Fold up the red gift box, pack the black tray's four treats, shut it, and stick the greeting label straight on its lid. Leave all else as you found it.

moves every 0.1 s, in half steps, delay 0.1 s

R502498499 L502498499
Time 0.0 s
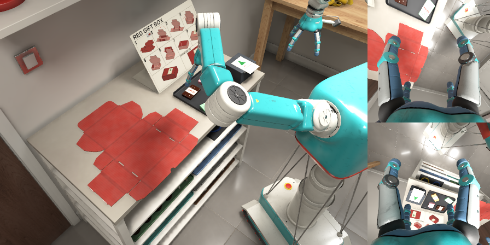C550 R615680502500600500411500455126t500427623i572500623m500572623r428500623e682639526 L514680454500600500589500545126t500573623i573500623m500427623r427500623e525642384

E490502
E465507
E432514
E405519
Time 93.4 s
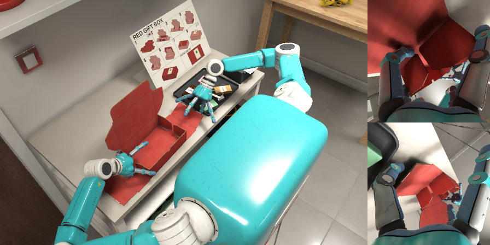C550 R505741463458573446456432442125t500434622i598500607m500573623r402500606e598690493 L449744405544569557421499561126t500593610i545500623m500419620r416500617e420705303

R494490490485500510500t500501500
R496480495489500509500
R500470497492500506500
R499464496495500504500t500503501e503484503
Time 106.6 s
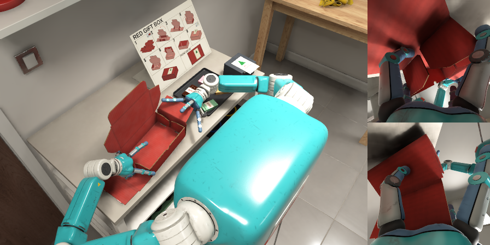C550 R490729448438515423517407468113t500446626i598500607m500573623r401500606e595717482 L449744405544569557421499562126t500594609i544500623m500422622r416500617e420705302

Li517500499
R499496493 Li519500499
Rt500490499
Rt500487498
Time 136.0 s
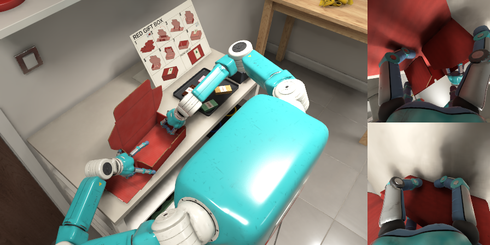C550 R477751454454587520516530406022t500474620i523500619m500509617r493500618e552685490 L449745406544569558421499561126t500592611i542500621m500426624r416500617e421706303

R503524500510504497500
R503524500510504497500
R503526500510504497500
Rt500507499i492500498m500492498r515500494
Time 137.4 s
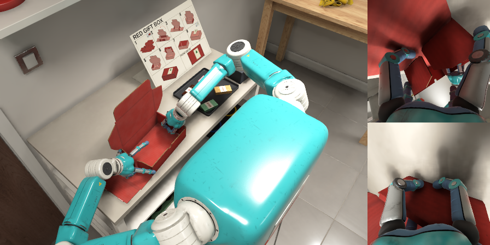C550 R477751454458588521519532407016t500478620i520500619m500508618r495500620e551684490 L449745406544569558421499561126t500592611i541500621m500426624r416500617e420706303

R512498490501510502500t500502500i496500499m500496498r511500494 L500508497499506498500
R515498487501510502500t500503499i494500498m500494497r513500492 L502506499499508498500i510500501
R517498489503510500500t500504498i493500497m500493496r514500491 L502508499500510500500i512500501
R517500489503510500500 L502508499500508500500i513500501
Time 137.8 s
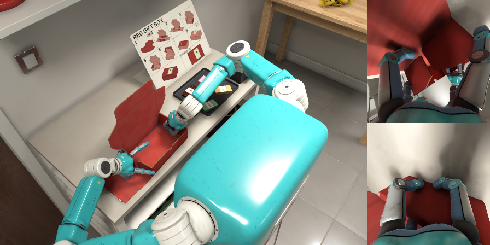C550 R480751452459588524514532406017t500478621i520500620m500508618r495500620e551685489 L450745406547569555424499566126t500592611i541500621m500426624r416500617e420706304

R511500491501508502500 L502506499499506498500i516500500
R506498492 L502506499499504498500i518500499
R503498495502504499500
hold
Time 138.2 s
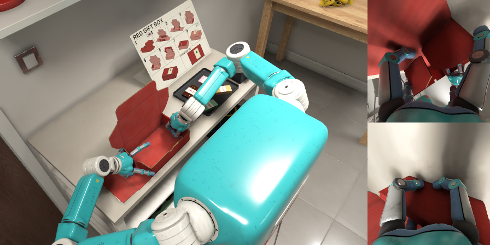C550 R482751451460588526510532406016t500478620i520500619m500508618r495500620e550686489 L450745406549569553427499569126t500592611i542500621m500426624r416500617e420706305

hold
hold
R499496498499508496500t500502499i497500499m500497498r507500496e486492496
R499496498494514487500t500499500i501500500m500501500r500500501
R498494501487510482500t500498500i502500500m500502500r498500500
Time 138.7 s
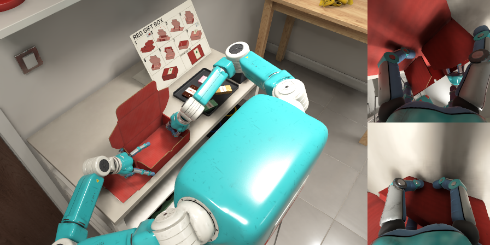C550 R482751451462589526508531405016t500478620i520500620m500508618r495500620e549685489 L450745406549569553427499569126t500592611i542500621m500426624r416500617e420706305

R500492503480504480500t500497500i502500500m500503500r497500500
R501492504478500477500 L500508500500500500500
R501492504478500477500t500499500m500501500
R501492504478500477500t500502500r501500499
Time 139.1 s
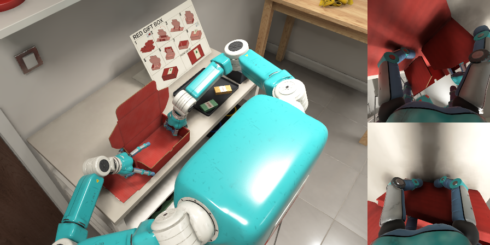C550 R483750451477596515508517402022t500475620i523500620m500511619r491500621e548683489 L450745406549569553428499569126t500593610i542500621m500426624r416500617e420706305

R498494504480500480500t500505500i499500500
R498496501488500486500i497500499r503500498
R500496500
Rr503500498
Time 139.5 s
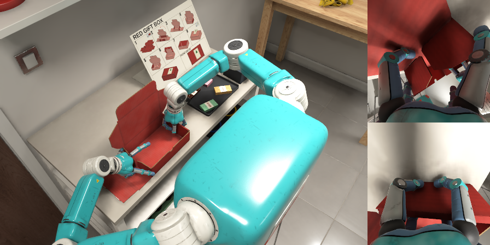C550 R483750451492600502510502401020t500479620i522500620m500512619r490500622e547682488 L450745406549569553427499569126t500593610i542500621m500426624r416500617e420706305

hold
Ri498500499r504500497
Rt500489503i510500504m500519505r486500502
Rt500478503i522500504m500535504r464500501
Rt500471502i530500503m500537503r451500498
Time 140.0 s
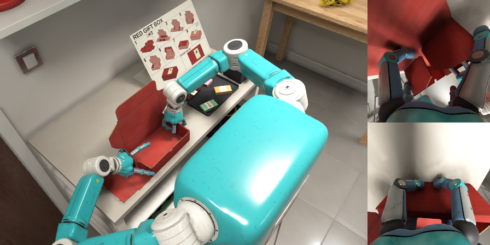C550 R483750451492600502510502401020t500479621i521500620m500512619r490500621e547682488 L450745406549569553427499569126t500593610i542500621m500426624r416500617e420706305

Rt500474500i528500500m500531500r447500492
Rt500476499i526500499m500529499r460500493
Rt500479500i525500499m500533496r477500499
Rm500529494r494500503
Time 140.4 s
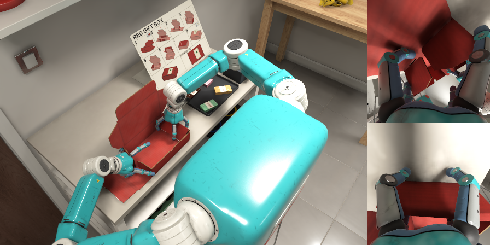C550 R483750451492600502510502400098t500444624i555500624m500555624r432500619e547682488 L450745406549569553427499569126t500593610i542500621m500425623r416500617e420706305

Rm500520494r502500505
Rt500496500
Rm500501499r503500502
R503494503498500501500m500494503
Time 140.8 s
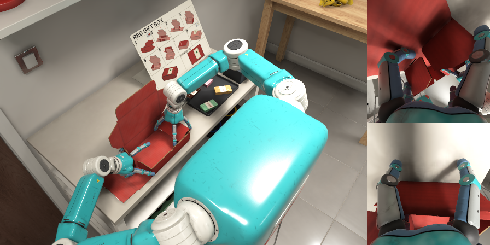C550 R483750451492600502510502400126t500429624i573500623m500586617r425500622e547682488 L450745406549569553427499569126t500593610i542500621m500425623r416500617e420706305

R513480512495500507500m500493504
R525466523492502512500m500493503
R532452525489508518500m500494501
R531442521485512523500m500495500
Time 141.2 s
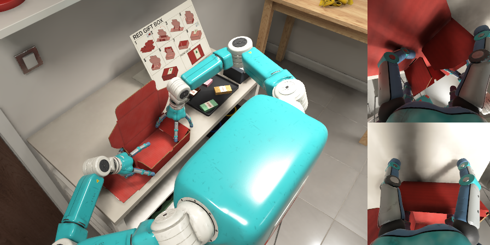C550 R485746453487599498509500400126t500427624i573500623m500577622r427500623e553680491 L450745406549569553427499569126t500593610i542500621m500425623r416500617e420706305

R529440515485516526500m500495499
R526448512485518526500
R525460508486518527500m500501500
R527470504488520526500
